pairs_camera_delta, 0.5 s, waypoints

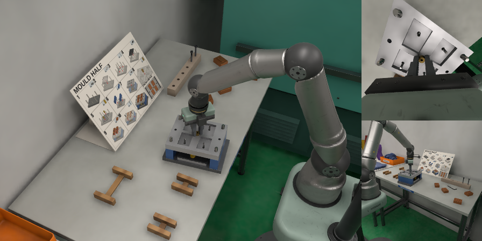R 61 42 1380, 0 69 72, 94 -24 23, 15. Base. Camera 1991, 0 -70 -72

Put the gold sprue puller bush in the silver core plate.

position x=+0 y=+1 z=+1 rotation rx=+0.1 ry=-0.1 rz=+0.0 grip=+17 | base forward=+0 left=+0 turn_left=+0.0
